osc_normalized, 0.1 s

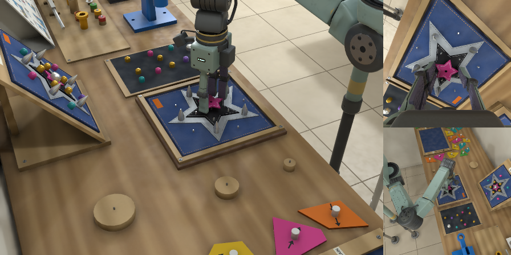R 580 -104 47, 0 0 -100, 83 56 0, 51. Base. Camera 979 637 681, -32 -69 -65, -90 44 -2

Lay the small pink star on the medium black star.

[-0.002, 0.006, -0.018, 0.000, 0.000, 0.000, 0.27, 0.000, 0.000, 0.000]
